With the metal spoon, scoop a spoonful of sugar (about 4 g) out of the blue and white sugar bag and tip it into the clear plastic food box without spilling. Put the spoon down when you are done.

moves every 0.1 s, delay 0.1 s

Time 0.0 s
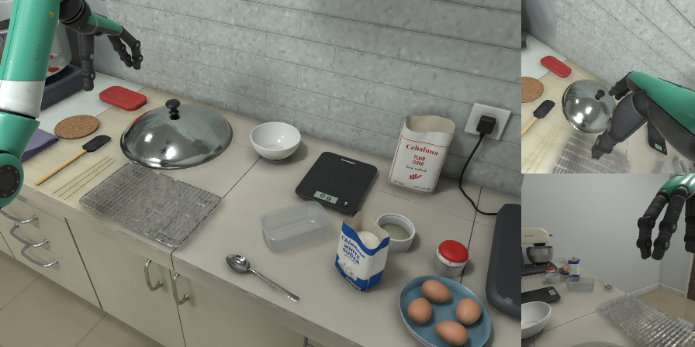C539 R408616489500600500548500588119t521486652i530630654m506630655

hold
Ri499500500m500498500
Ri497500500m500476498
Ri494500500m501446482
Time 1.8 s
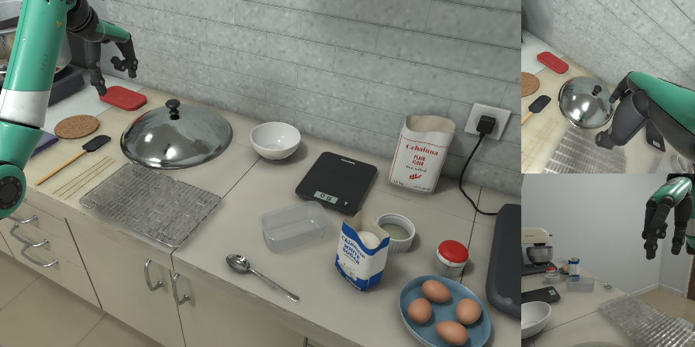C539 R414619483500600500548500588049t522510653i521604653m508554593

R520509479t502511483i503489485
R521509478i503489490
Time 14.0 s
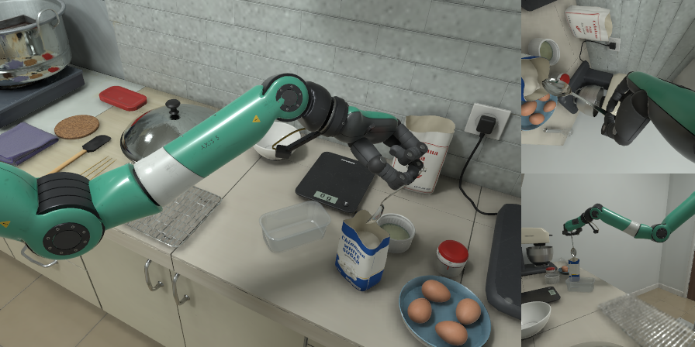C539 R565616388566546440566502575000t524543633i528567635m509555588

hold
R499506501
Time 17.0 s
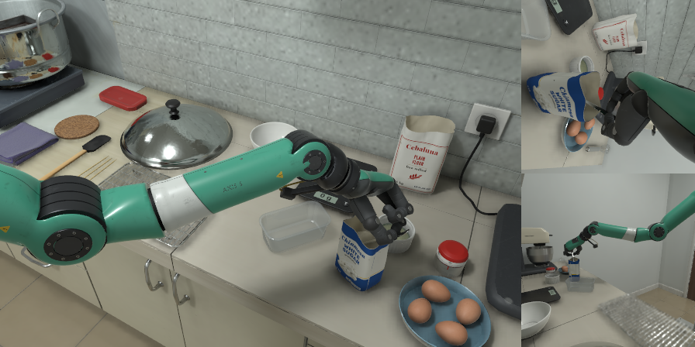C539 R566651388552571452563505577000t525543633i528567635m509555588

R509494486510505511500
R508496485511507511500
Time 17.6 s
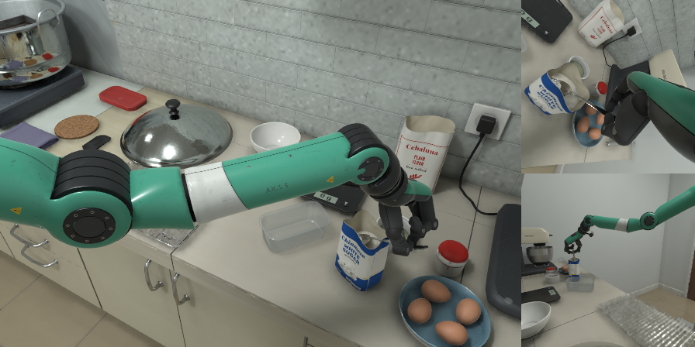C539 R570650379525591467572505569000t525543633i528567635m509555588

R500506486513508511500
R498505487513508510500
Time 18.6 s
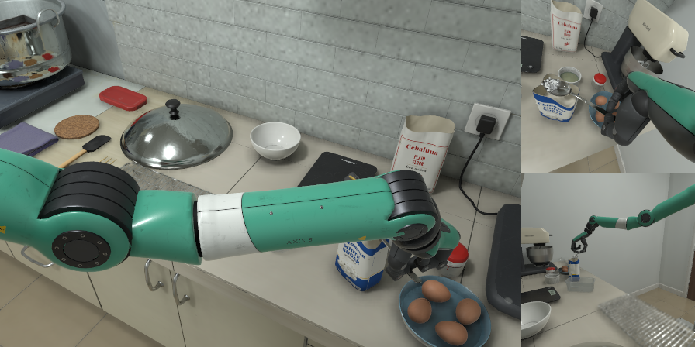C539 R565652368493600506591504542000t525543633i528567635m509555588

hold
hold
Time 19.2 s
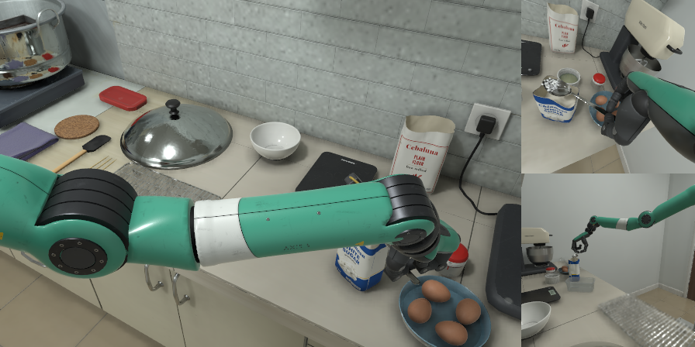C539 R564652367492599508592504540000t525543633i528567635m509555588

R491499502500503500500
R484498504500506501500
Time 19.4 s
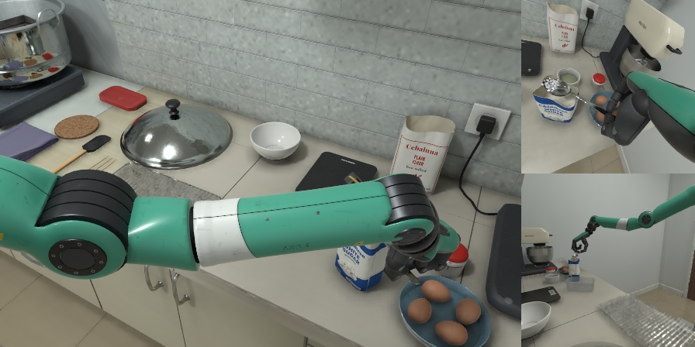C539 R564652367493599508592504539000t525543633i528567635m509555588

R478496506499509501500
R471496508499511500500
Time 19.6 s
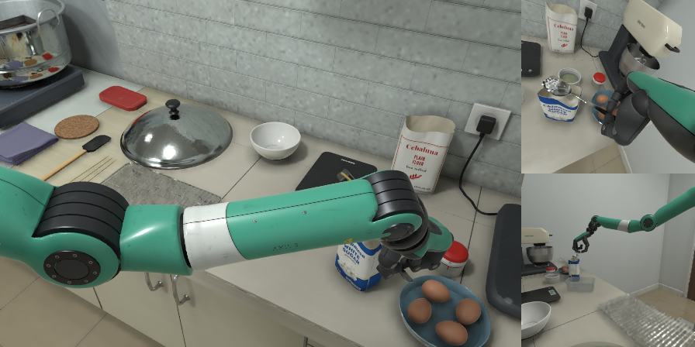C539 R560651368493599508593504535000t525543633i528567635m509555588

R465498510499513500500
R462502512499514501500
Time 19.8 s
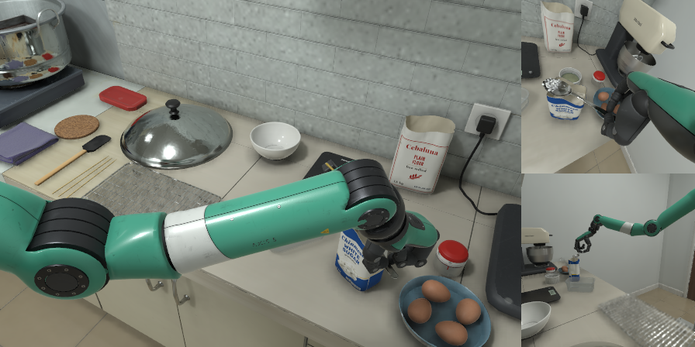C539 R554650370494599508596504527000t525543633i528567635m509555588

R462506513499515501500
R463510514499514501500
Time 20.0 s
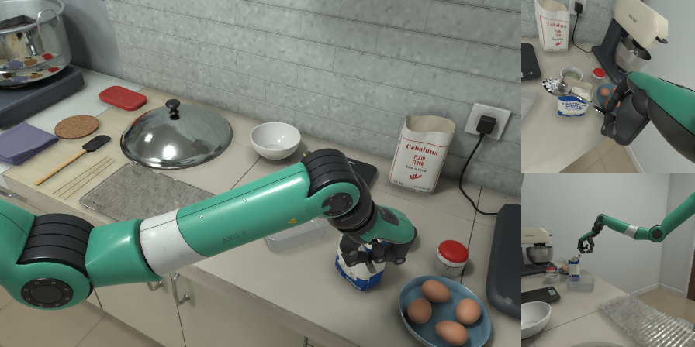C539 R545650372495600508599504516000t525543633i528567635m509555588

R463514515499513501500
R464517516498513501500
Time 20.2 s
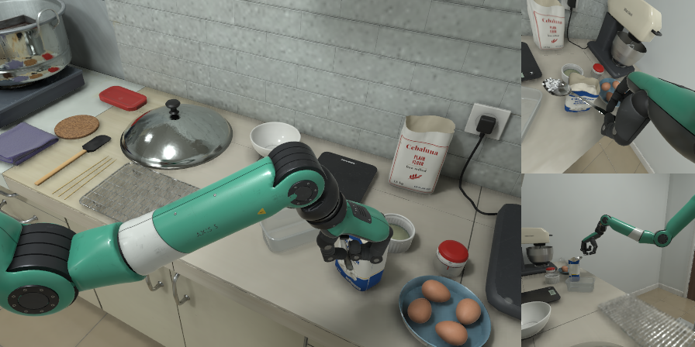C539 R537652375496600508600504505000t525543633i528567635m509555588

R465518517498513501500
R466518518499513501500
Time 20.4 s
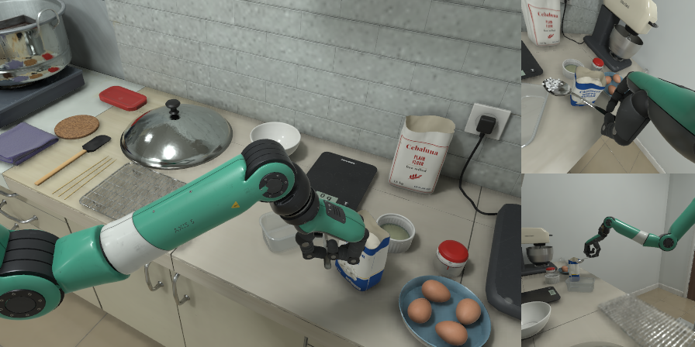C539 R529656378497600508600504495000t525543633i528567635m509555588

R467517517499513501500
R471514516496511501500
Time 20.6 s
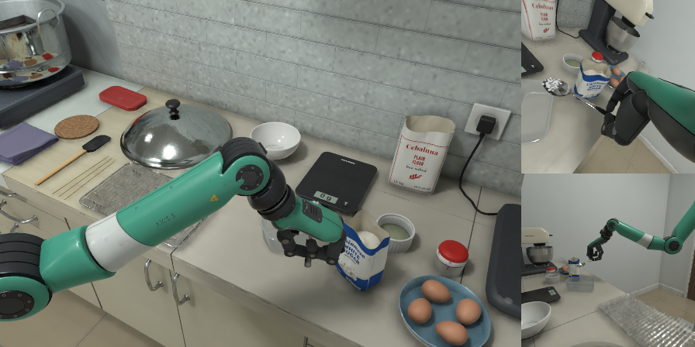C539 R521660382497600507599504485000t525543633i528567635m509555588

R477510514494507502500
R486505512492503503500
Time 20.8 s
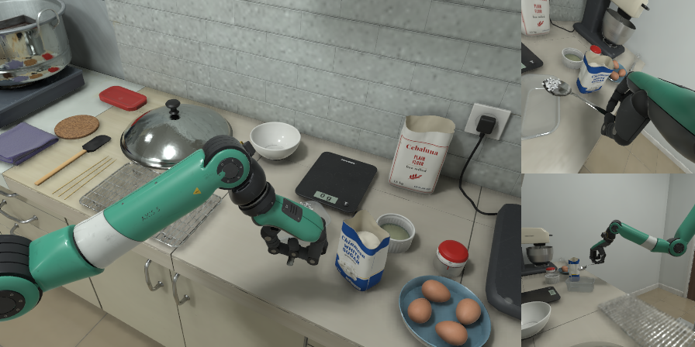C539 R515663385498600505597503476000t525543633i528567635m509555588

R494501508489501504500
R502496506486497505500
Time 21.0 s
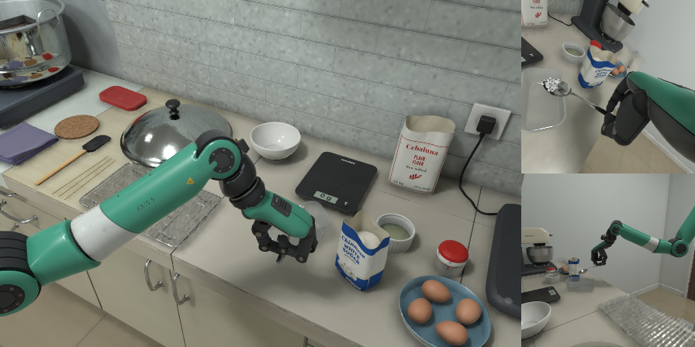C539 R511665387496600499596503473000t525543633i528567635m509555588

R507492505484494505500
R510491505484493504500
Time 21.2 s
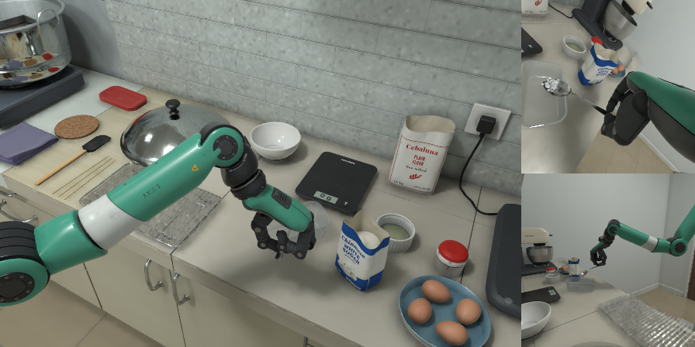C539 R511664388493599489596504474000t525543633i528567635m509555588

R511490506485492504500
R511490507485492503500
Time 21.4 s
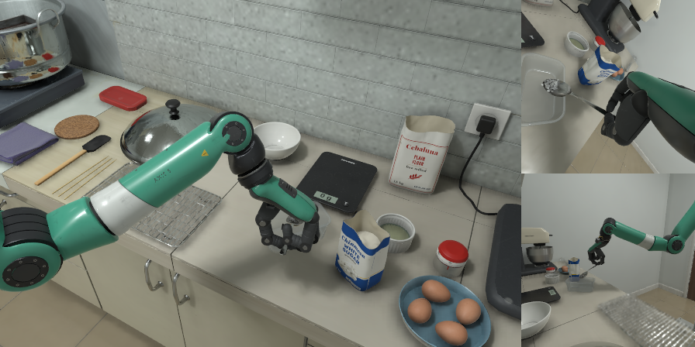C539 R513662389491597476598504479000t525543633i528567635m509555588

R511491507485491502500
R511492509486491502500
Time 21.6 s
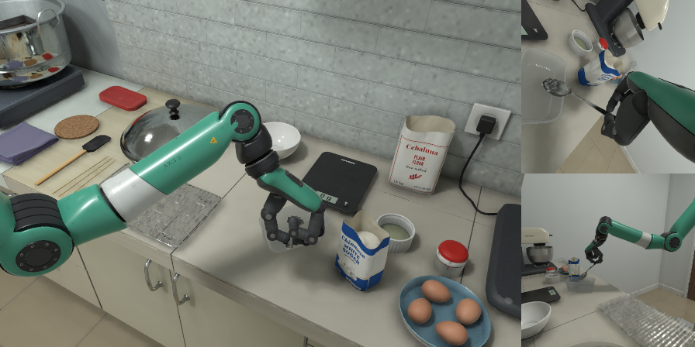C539 R516660390490593464599504484000t525543633i528567635m509555588

R510492510486491501500
R509492511486491500500
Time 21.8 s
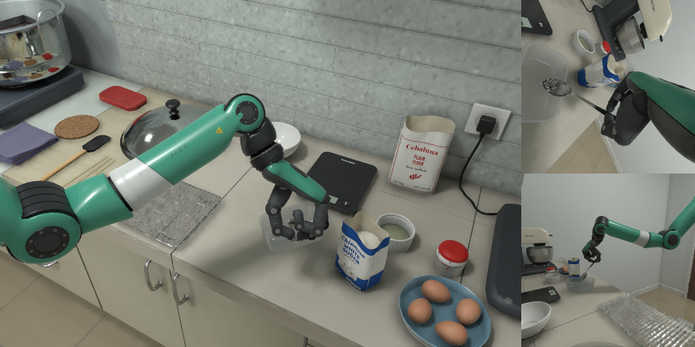C539 R518658391491588453599505491000t525543633i528567635m509555588

R509492511487491500500
R508492512487491500500
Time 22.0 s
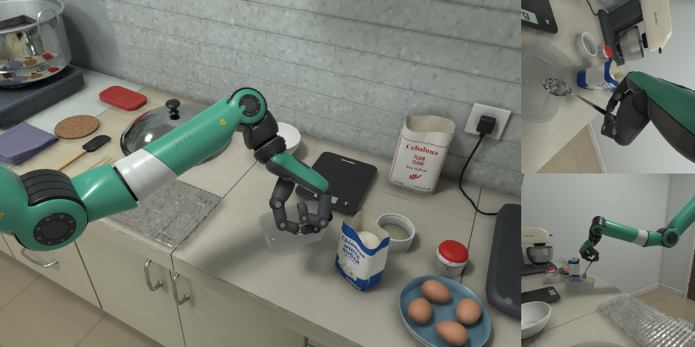C539 R520656393495582443600504497000t525543633i528567635m509555588

R507492513488491500500
R506493513488491499500
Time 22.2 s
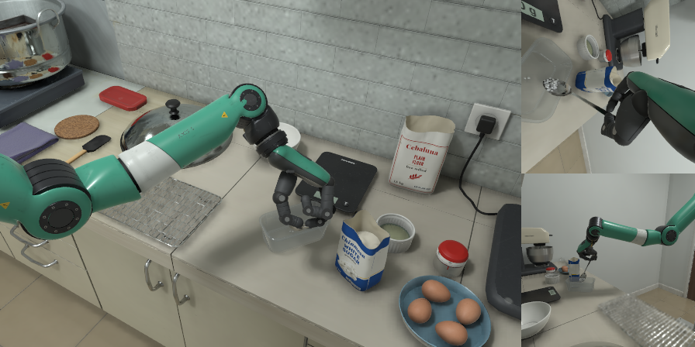C539 R522654395499575434600504504000t525543633i528567635m509555588

R505494514487491498500
R504494516487492498500
